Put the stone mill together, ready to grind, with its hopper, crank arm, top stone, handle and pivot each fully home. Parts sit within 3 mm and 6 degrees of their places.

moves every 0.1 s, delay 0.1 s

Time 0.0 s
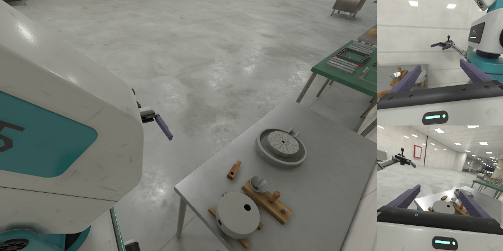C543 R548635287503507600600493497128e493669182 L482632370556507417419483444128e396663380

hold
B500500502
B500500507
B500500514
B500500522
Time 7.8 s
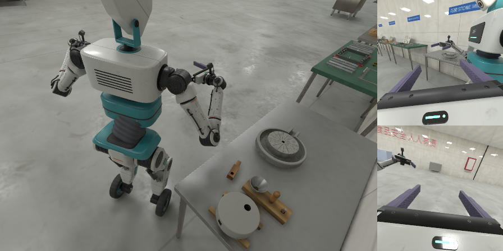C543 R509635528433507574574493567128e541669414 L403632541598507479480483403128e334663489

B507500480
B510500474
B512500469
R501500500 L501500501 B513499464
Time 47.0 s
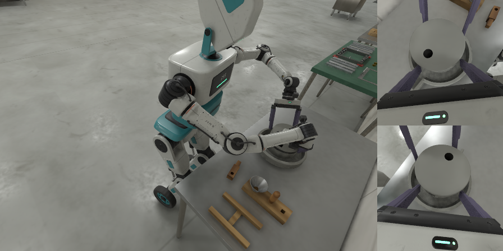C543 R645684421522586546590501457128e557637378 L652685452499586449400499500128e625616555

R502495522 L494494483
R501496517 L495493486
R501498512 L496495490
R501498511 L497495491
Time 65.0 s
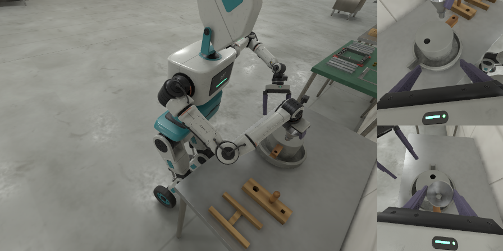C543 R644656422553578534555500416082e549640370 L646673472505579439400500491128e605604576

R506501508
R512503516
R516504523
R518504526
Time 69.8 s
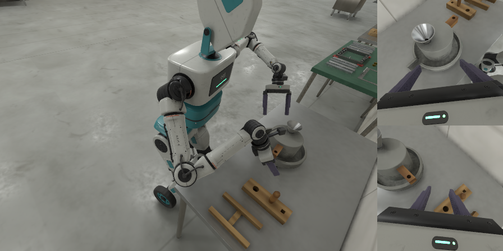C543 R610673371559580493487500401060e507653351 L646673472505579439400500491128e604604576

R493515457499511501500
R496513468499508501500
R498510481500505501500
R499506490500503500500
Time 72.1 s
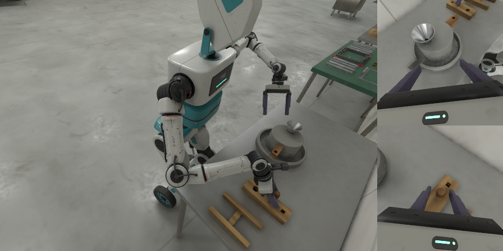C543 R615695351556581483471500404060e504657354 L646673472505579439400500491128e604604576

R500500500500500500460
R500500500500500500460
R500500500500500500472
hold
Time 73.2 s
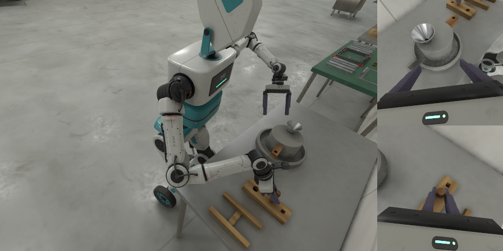C543 R615691351556581483471500404026e505656353 L646673472505579439400500491128e604604576

R501479506500497500500
R503479517500493500500
R504479529500489501500
R505477540500486500500
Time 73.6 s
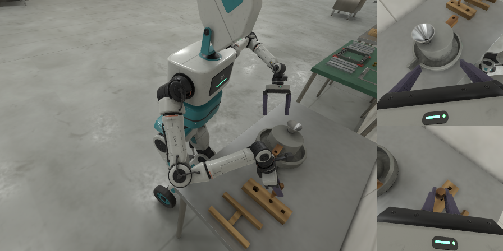C543 R616681358557581488481499402026e509653352 L646673472505579439400500491128e604604576

R505476546500485500500
R505476548500484500500
R505475548501484500500
R505476545501485501500e525495507
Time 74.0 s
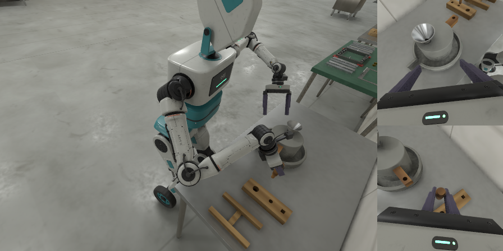C543 R619670379559581502505499400026e517651353 L646673472505579439400500491128e604604576

R504478541500485501500
R503483531500489500500
R502489520501493500500
R501494510
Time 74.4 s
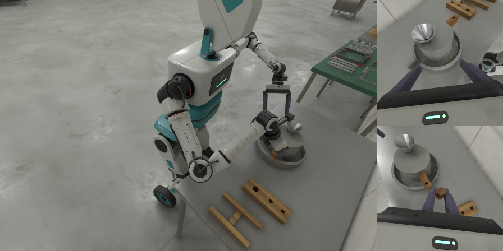C543 R620662393557581512522500402026e526648355 L646673472505579439400500491128e604604576

R501498503
R500499501500499499500
hold
R500500500500500500500
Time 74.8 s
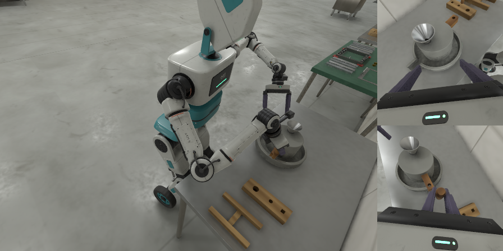C543 R621662394557581514523500403026e526648355 L646673472505579439400500491128e604604576

hold
hold
hold
R506501508
R512503517
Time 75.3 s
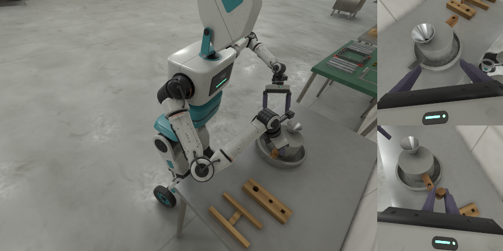C543 R621662394557581513523500403026e526648355 L646673472505579439400500491128e604604576

R517504523
R519504526
R516505524
R513506519
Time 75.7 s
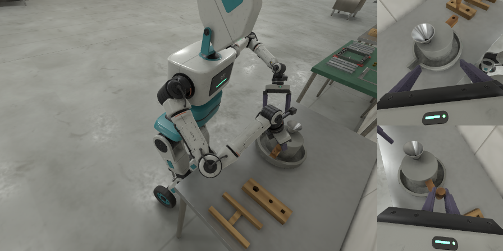C543 R629664405557581513523500403026e536648362 L646673472505579439400500491128e604604576

R508508511
R503510505
R500512501
R500512500
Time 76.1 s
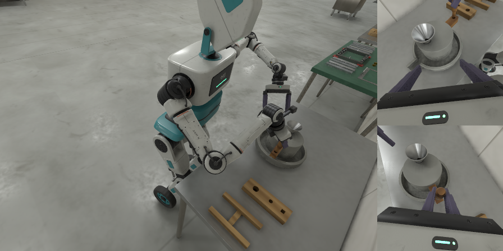C543 R632668409557581513523500403026e537649364 L646673472505579439400500491128e604604576

R500512500
R500512499
R500512500
R500511500
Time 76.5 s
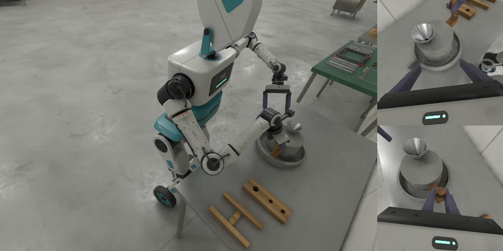C543 R632673409557581513523500403026e535652365 L646673472505579439400500491128e604604576

R500506500
hold
hold
R500503500500500501534
R500502500
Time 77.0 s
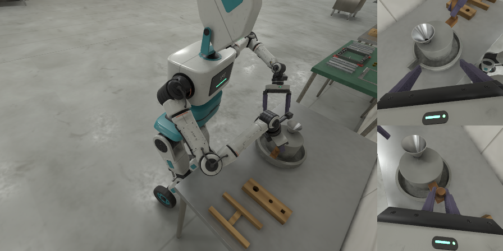C543 R632675409558581514523500403026e535652365 L646673472505579439400500491128e604604576

hold
hold
hold
hold
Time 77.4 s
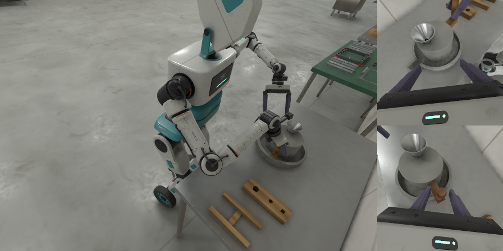C543 R632675409557581514523500403060e535652365 L646673472505579439400500491128e604604576

hold
hold
R494492498
R486484496
R478476494e493497491
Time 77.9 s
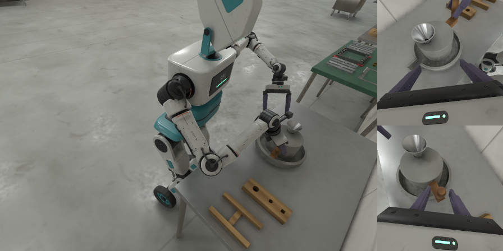C543 R629672408557581514523500403060e534651363 L646673472505579439400500491128e604604576

R471471492
R465469491
R462468490
R463470491
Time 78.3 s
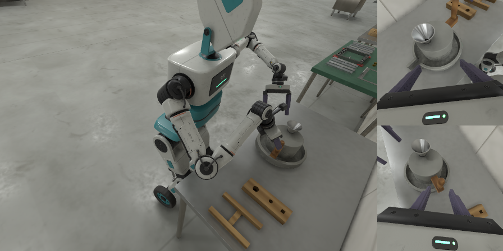C543 R614658405558581514523500403060e529648357 L646673472505579439400500491128e604604576

R466473491e490485483
R474479493e490480481
R483486496e491480483
R492493498e494485489
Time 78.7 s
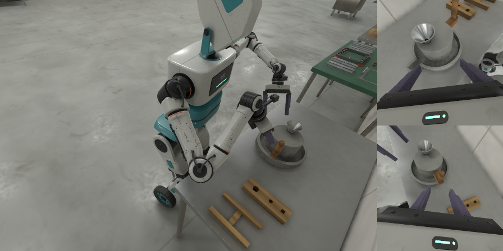C543 R602648402558581513523500403060e524641350 L646673472505579439400500491128e604604576

R497498499e496490493
Re498495496
R499500500
hold
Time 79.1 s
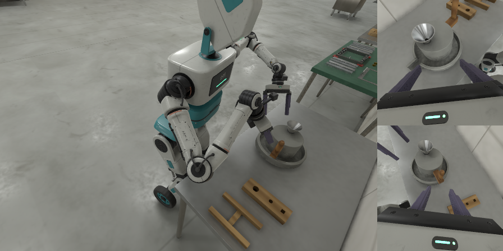C543 R601648402557581514523500403060e523638348 L646673472505579439400500491128e604604576

hold
hold
hold
hold
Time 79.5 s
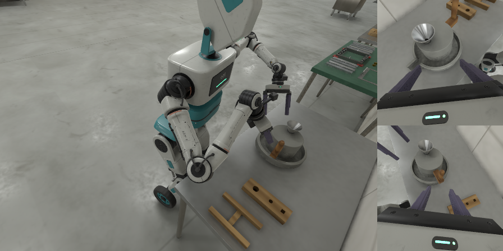C543 R601648402557581514523500403060e523638348 L646673472505579439400500491128e604604576

hold
hold
hold
hold
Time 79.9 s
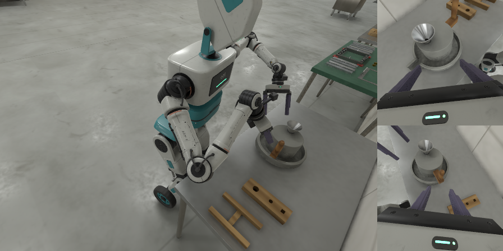C543 R601648402557581514523500403060e523638348 L646673472505579439400500491128e604604576

done
